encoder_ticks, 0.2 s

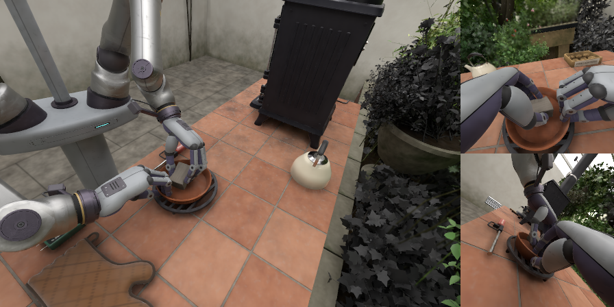R joints -4 70 69 -116 -62 49, 607 91 42, -2 58 -81, -4 81 58, 1, tips 16 46 136, 24 63 138, 5 63 137, -13 68 133. L joints -10 37 105 57 -24 -28, 611 159 62, 32 -36 -88, -87 -48 -12, 32, tips 17 -24 137, 24 -73 138, 6 -72 138, -13 -68 134. Camera 950 -12 478, -53 53 -66, 64 76 10
2008,2840,2836,723,1338,2605,1,16,46,136,24,63,138,5,63,137,-13,68,133,1940,2473,3245,2699,1771,1735,32,17,-24,137,24,-73,138,6,-72,138,-13,-68,134

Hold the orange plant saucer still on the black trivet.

2008,2841,2835,723,1338,2606,0,17,61,130,23,53,134,5,60,135,-13,66,133,1938,2489,3249,2667,1756,1773,16,16,-30,136,24,-71,138,5,-71,137,-13,-66,133
